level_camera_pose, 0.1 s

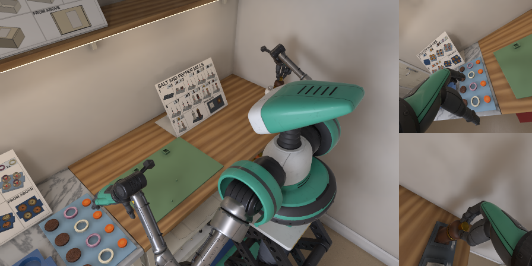R 463 849 1473, 0 100 0, 75 0 66, 17, tips 15 30 124, 24 61 125, 6 63 125, -10 42 56, -22 42 51. L -263 798 556, 0 100 0, 88 0 -47, 96, tips 15 12 123, 21 -106 124, 4 -106 125, -13 -107 122, -28 -104 102. Base. Camera 1037, 0 65 76, 100 0 0
R616712618500600500575500566017t500500500i500500500m500500500r500500500l500500500 L434700389500600500588500453096t500500500i500500500m500500500r500500500l500500500 B500500500

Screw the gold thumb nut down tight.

R615712618500600499589500545002t502510498i499497499m500494498r499501499l501500500
